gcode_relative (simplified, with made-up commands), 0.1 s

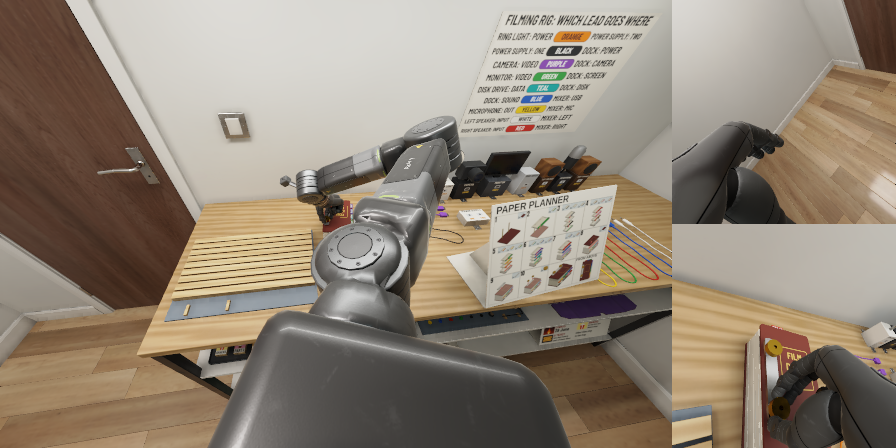R 171 -647 87, 1 1 -100, -30 -96 -1, 17, tips 14 31 124, 23 62 125, 6 64 126, -10 40 64, -21 40 57. L 271 340 515, 0 0 -100, -100 0 0, 96, tips 15 12 123, 21 -106 124, 4 -106 125, -13 -107 122, -28 -104 102. Base. Head -77 44. Camera 11 -81 621, 15 -70 -69, -97 -22 1

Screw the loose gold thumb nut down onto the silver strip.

T1 G91 G1 X0.1 Y0.5 Z-0.1 A-0.3 B0.0 C-12.0 S1.7
T1 M100 (thumb) -0.2 -2.0 1.0
T1 M100 (index) 0.5 0.8 1.0
T1 M100 (middle) 0.3 0.9 1.0
T2 G91 G1 X0.1 Y-0.3 Z0.1
